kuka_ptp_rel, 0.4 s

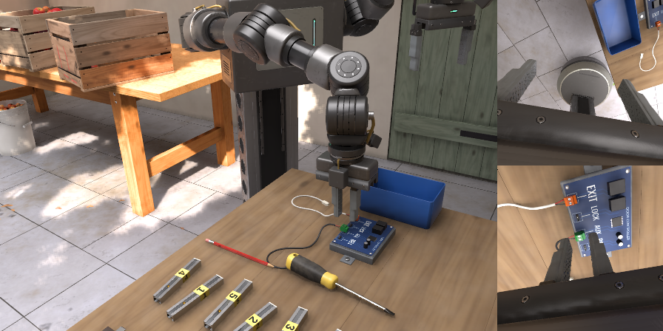R joints 99 -9 -141 39 -55 45 -158, 690 -94 65, 2 2 -100, 80 60 3, 24. L joints 134 12 -126 80 -74 46 151, 572 178 319, 0 0 -100, 0 -100 0, 110. Torso joints 593. Camera 1373 -471 548, -87 23 -43, 28 96 -5

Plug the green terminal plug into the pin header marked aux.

R: PTP_REL {A1 5.47, A2 -0.51, A3 -1.69, A4 0.78, A5 -1.47, A6 5.45, A7 -0.40}
L: PTP_REL {A1 -0.10, A2 -0.18, A3 -0.19, A4 -0.37, A5 -0.02, A6 0.16, A7 -0.23}
